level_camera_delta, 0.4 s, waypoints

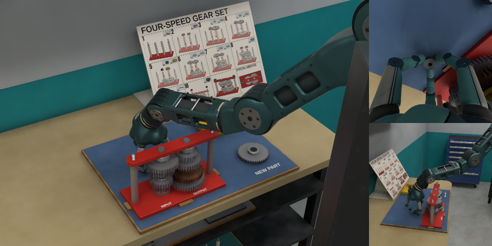R -77 961 1167, 0 100 0, 60 0 -80, 27, tips 0 -22 152, 18 10 151, -19 11 152. Base. Camera 989, 1 58 82, 100 -2 0

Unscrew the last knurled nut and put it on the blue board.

R500500500500500500514t500492500i507504500m493504500 B500500500
